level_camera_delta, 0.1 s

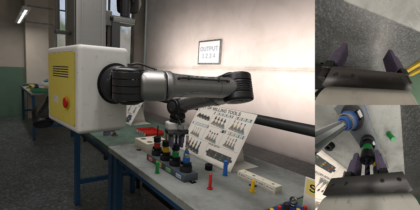R 96 328 1172, 0 100 0, -97 0 -25, 35. L -285 340 1414, 0 100 0, 62 0 -79, 94. Base. Camera 458, 0 13 99, 100 -4 0

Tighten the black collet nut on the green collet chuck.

R500500500500502500488 L500500500 B500500500
